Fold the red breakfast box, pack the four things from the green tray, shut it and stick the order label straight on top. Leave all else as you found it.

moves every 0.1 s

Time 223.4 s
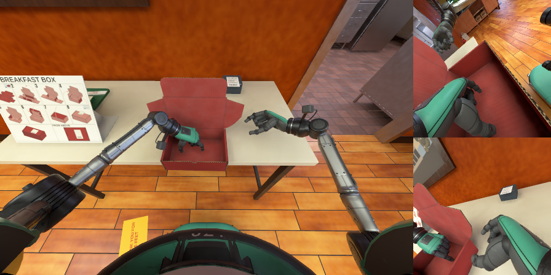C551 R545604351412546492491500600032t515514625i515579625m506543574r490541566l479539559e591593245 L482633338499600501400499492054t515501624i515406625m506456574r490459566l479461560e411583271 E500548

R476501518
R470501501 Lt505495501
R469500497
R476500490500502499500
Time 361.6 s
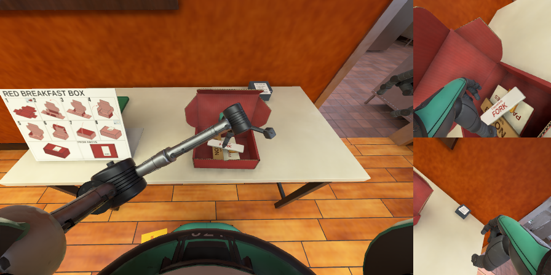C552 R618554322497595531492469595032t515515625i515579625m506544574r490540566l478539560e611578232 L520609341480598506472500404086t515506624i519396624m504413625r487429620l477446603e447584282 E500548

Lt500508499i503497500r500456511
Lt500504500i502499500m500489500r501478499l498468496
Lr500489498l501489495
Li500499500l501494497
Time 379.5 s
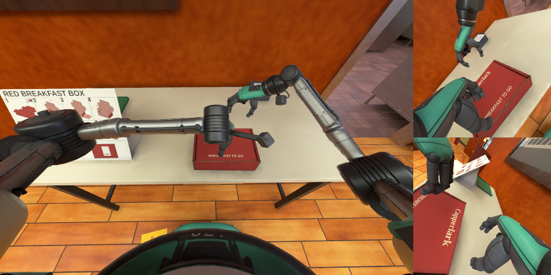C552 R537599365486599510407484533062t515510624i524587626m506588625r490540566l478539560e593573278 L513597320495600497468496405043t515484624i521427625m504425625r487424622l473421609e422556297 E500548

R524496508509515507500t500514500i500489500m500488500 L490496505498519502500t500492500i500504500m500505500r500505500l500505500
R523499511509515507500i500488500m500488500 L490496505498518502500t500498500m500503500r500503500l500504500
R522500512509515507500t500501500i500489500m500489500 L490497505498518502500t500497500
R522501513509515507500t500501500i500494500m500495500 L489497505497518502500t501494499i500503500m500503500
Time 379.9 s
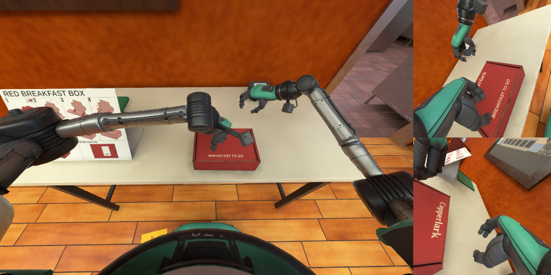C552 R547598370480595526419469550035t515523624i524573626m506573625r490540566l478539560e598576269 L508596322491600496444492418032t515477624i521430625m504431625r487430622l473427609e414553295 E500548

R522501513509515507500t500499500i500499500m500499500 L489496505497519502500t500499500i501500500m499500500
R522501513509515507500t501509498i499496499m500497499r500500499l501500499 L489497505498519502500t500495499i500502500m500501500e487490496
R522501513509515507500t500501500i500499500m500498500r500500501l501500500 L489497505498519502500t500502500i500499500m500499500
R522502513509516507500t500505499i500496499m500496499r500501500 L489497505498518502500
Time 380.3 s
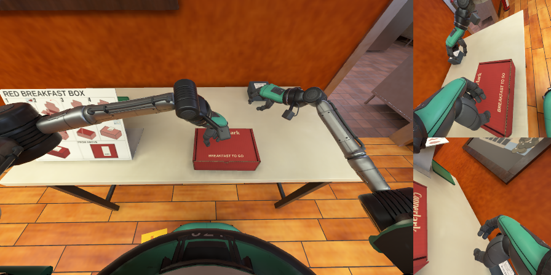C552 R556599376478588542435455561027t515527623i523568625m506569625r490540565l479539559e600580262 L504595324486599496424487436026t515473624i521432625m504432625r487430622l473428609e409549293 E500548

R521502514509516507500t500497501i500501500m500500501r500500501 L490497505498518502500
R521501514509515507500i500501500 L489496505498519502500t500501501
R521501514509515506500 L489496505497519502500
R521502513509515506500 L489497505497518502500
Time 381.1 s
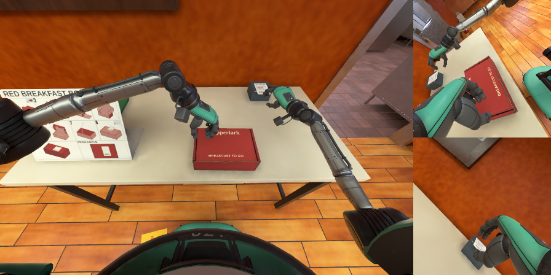C552 R574601388487570570476430567030t515524624i524569625m506570626r490540566l479539560e592589255 L494592328479598499403479485030t515476625i521431625m504431625r487430622l473428609e406546292 E500548

R514521509509516506500 L490497504498517503500e503494503
R512523508509516507500 L494498503498511501500
R511522508508514506500
R508515505505509503500 L500500499500501500500
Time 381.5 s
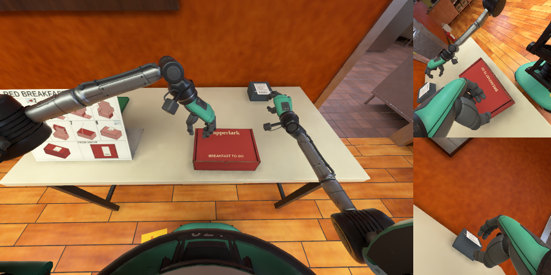C552 R580611392498560580497420560030t515524624i524569625m506570626r490540566l479539560e588591256 L492592330477597500403477501030t515476625i521431625m504431625r487430622l473428609e407545293 E500548

R504505502502504501500
hold
L499499500
hold
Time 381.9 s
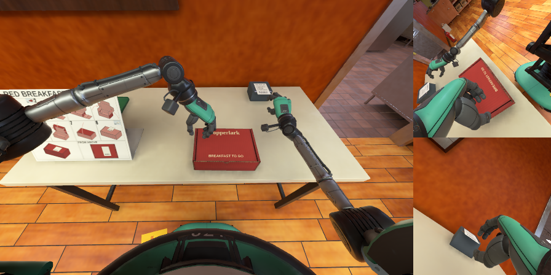C552 R581612392500559581500419559030t515524624i524569625m506570626r490540566l479539560e587592256 L492591330476597501403476502030t515476625i521431625m504431625r487430622l473428609e407545293 E500548

hold
B502500500
B509500500
B519500500
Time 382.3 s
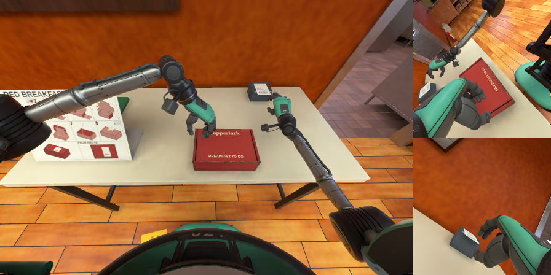C551 R581611392500559581500419559030t515524624i524569625m506570626r490540566l479539560e587592257 L492591330476597501403476502030t515476625i521431625m504431625r487430622l473428609e407545294 E500548

R500502503500500500500 B527500500
B531501500
B530501500
B525501500
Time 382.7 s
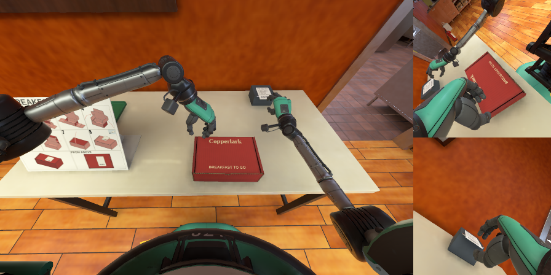C552 R581612392500559581500419559030t515524624i524569625m506570626r490540566l479539560e588591255 L492592329476597500403476502030t515476625i521431625m504431625r487430622l473428609e407545292 E500548

B517500500
hold
hold
R500498497
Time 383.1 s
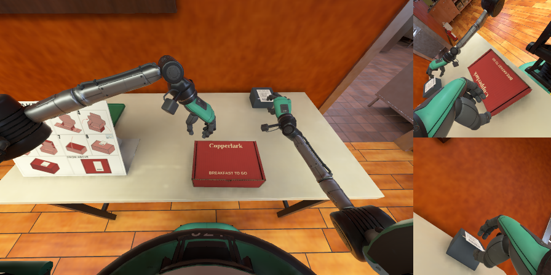C552 R581612392500559581500419559030t515524624i524569625m506570626r490540566l479539560e588591256 L492591330476597500403476502030t515476625i521431625m504431625r487430622l473428609e407545293 E500548

hold
hold
hold
hold
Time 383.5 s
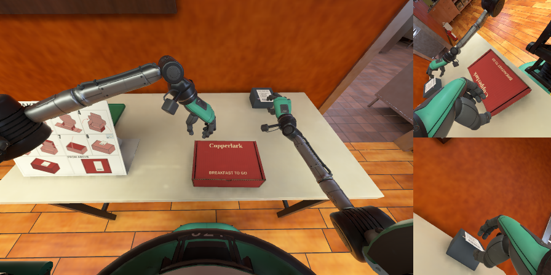C552 R581612392500559581500419559030t515524624i524569625m506570626r490540566l479539560e588591256 L492591330476597501403476502030t515476625i521431625m504431625r487430622l473428609e407545293 E500548

hold
hold
hold
R500501502
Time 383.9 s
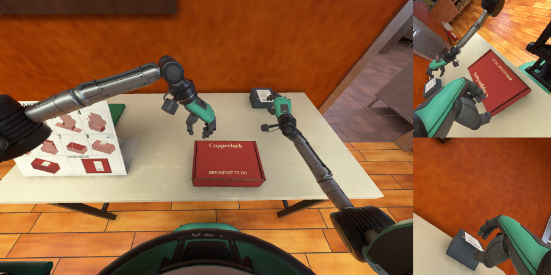C551 R581612392500559581500419559030t515524624i524569625m506570626r490540566l479539560e588591256 L492591330476597501403476502030t515476625i521431625m504431625r487430622l473428609e407545293 E500548

R503505509
R508510516
R512512519
R512512520
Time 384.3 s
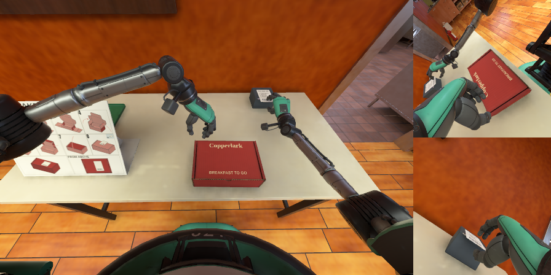C551 R583615398500559581500419559030t515524624i524569625m506570626r490540566l479539560e592585264 L492591330476597501403476502030t515476625i521431625m504431625r487430622l473428609e407545293 E500548

R508508519
R505503518
R501501517
R501501516
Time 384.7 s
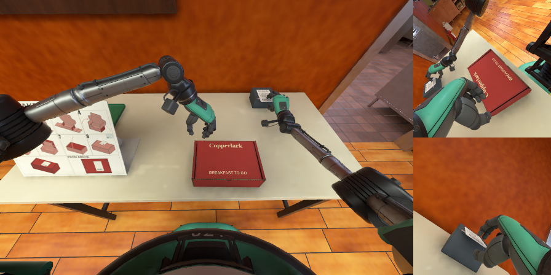C552 R586617405500558581499419558030t515524624i524569625m506570626r490540566l479539560e590579274 L492591330476597501403476502030t515476625i521431625m504431625r487430622l473428609e407545293 E500548

R500501510
hold
hold
hold
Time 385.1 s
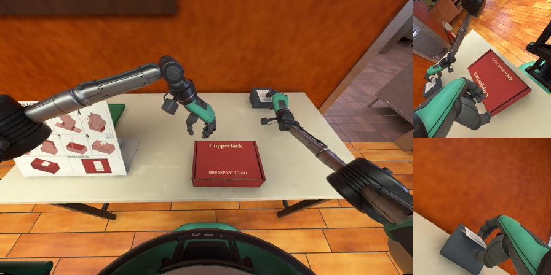C552 R586618408500559581499419559030t515524624i524569625m506570626r490540566l479539560e588577278 L492591330476597501403476502030t515476625i521431625m504431625r487430622l473428609e407545293 E500548

hold
hold
R499499500
hold
hold
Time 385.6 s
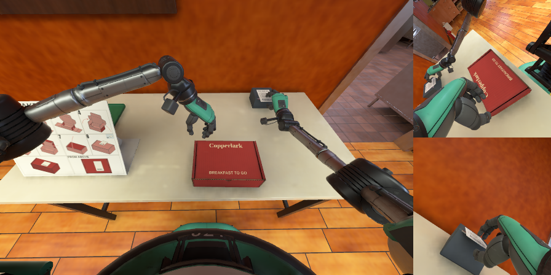C552 R585618408500559581499419559030t515524624i524569625m506570626r490540566l479539560e588577278 L492591330476597501403476502030t515476625i521431625m504431625r487430622l473428609e407545293 E500548

R500500499
hold
Rt500503500i500498500m500496499
R497499500t500505500i500496500m500494499
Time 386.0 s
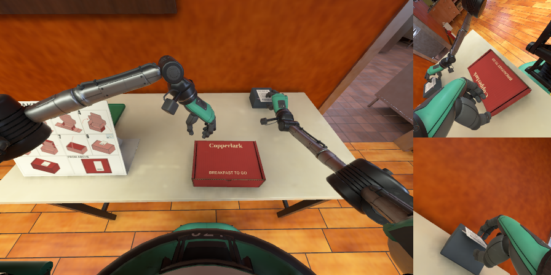C552 R585618408500559581499419559028t515526624i524569625m506568625r490540566l479539560e588577277 L492591330476597501403476502030t515476625i521431625m504431625r487430622l473428609e407545293 E500548

R495499500i500496500
R495499500t500505500i500496500m500495500
Rt500504500i500496500m500496500
Rt500504500i500496500m500496500
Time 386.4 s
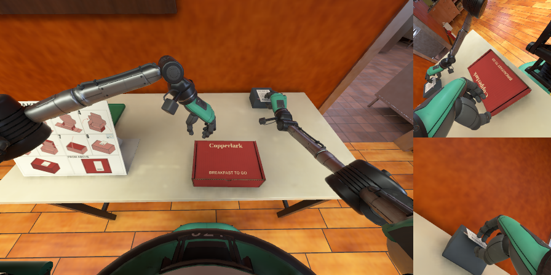C552 R584618408500559581499419559016t515531624i524563625m506561625r490540566l479539560e587578277 L492591330476597501403476502030t515476625i521431625m504431625r487430622l473428609e407545293 E500548

Rt500504500i500495500m500495500
Rt499504500i500495500m500496500
Rt499504500i500495500m500495500
Rt500505500i500495500m500495500
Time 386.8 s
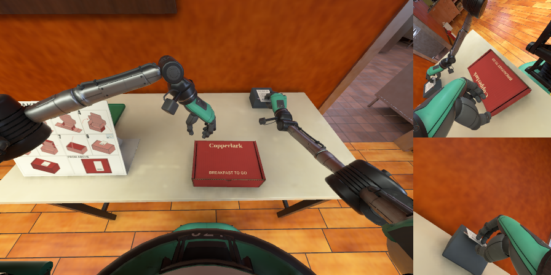C552 R584618408500559581499419559006t515536624i524558625m506556625r490540566l479539560e587578277 L492591330476597501403476502030t515476625i521431625m504431625r487430622l473428609e407545293 E500548

Rt500505500i500495500m500495500
Rt500501500i500495500m499500500
R500501500t500502499i500496500m500499499
Rt501506498i499498499m500496498r500500499
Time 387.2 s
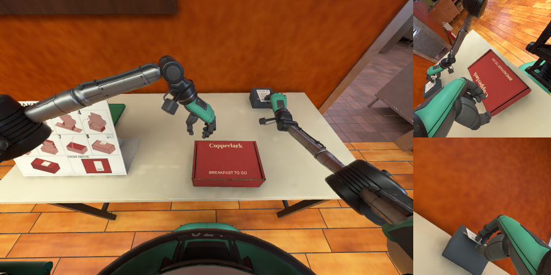C551 R584618408500558581500419558004t515536625i524554626m506555625r490540566l479539560e587578277 L492591330476597501403476502030t515476625i521431625m504431625r487430622l473428609e407545293 E500548

Rt501511497i499497498m500494498r500500497l500500498
Rt501511497
Ri499496498r500500497l501500497
Rt501507498m499494497r500500497l501501497
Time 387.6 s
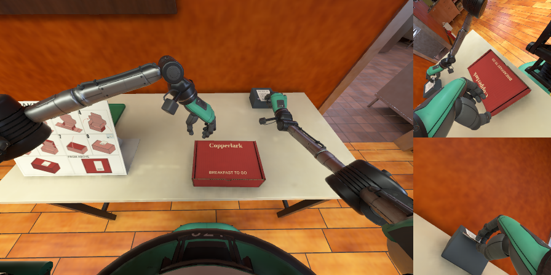C551 R584617408500558581499419558000t515540624i524555625m507555626r490540563l479539557e588578277 L492591330476597501403476502030t515476625i521431625m504431625r487430622l473428609e407545293 E500548

R500499500i499495498r500500497
R500495499t501506498r500500497l500500498
R500492499m500494497r500500497l500500498
R499489498
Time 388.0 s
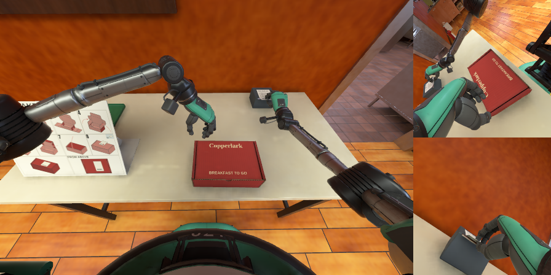C552 R584615407500559581499419559000t515541624i524554625m506553625r490540560l479539554e588578275 L492591330476597500403476502030t515476625i521431625m504431625r487430622l473428609e407545293 E500548

R499483496m500495498r500501497l500501498
R499478494
R500475495
R499474496m500497499r499501499l500501499
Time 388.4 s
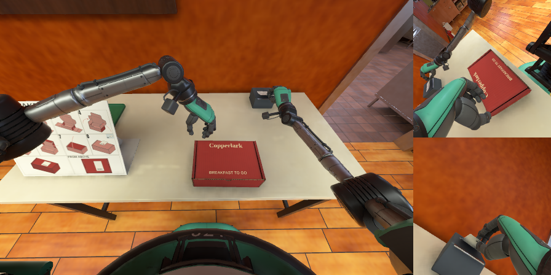C551 R584607406500559581500419559000t515541624i523553625m506552625r491541557l479540552e590581271 L492591330476597501403476502030t515476625i521431625m504431625r487430622l473428609e407545293 E500548

R498470496
R498466495
R500465494501500500500t500506498r500501499l500501499e460521496
R502468494e464514500
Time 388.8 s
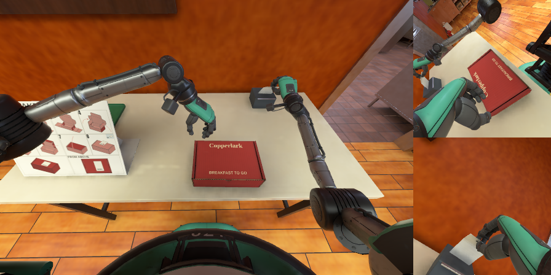C551 R583594404499559581500419559000t515541624i523553625m507552625r490542556l478542551e579590268 L492591330476597501403476502030t515476625i521431625m504431625r487430622l473428609e407545293 E500548

R502479496e480506501
R502493499500501500500e493502501
Re499501500
R500500500
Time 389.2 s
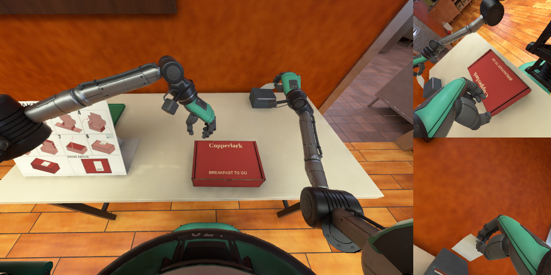C552 R584590403500559581500419559000t515541624i523553625m507552625r490542556l478542551e573591268 L492591330476597501403476502030t515476625i521431625m504431625r487430622l473428609e407545293 E500548

hold
hold
hold
Re512497498
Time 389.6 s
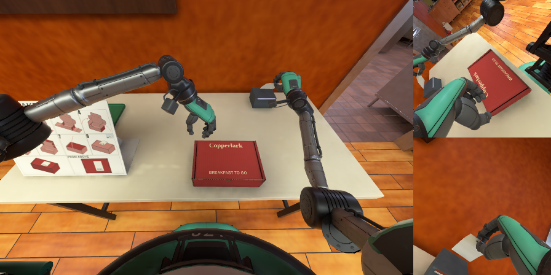C552 R584590403500559581500419559000t515541624i523553625m507552625r490542556l478542551e573592268 L492591330476597501403476502030t515476625i521431625m504431625r487430622l473428609e407545293 E500548

Re521494496
Re522493496
R500501499e519494497
Re516494498
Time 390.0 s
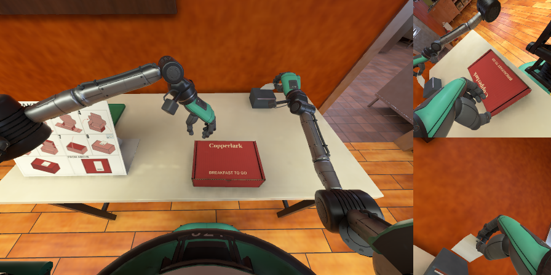C551 R584590403500559581500419559000t515541624i523553625m507552625r490542556l478542551e581589267 L492591330476597501403476502030t515476625i521431625m504431625r487430622l473428609e407545293 E500548

Re514495499
Re512495499
R499500500e510495500
Re509494500
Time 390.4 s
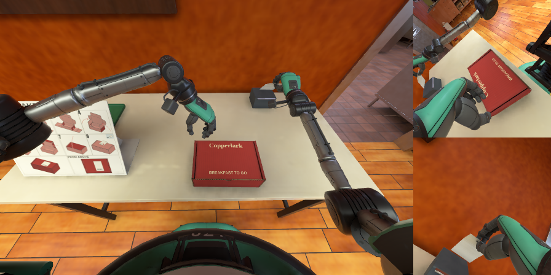C552 R584590403500558581500419558000t515541624i523553625m507552625r490542556l478542551e586587266 L492591330476597501403476502030t515476625i521431625m504431625r487430622l473428609e407545293 E500548

hold
Re509495500
R497500497 L500500503
R485499485 L500501520
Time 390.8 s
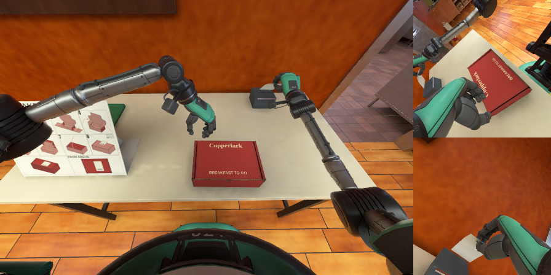C552 R583590402500558581500419558000t515541624i523553625m507552625r490542556l478542551e589586266 L492591331476597501403476502030t515476625i521431625m504431625r487430622l473428609e407545293 E500548

R471499471e493518474 L499502538
R465497463e490521468 L499503548
R464496462e485521468 L499503546
R464497462 L499502529
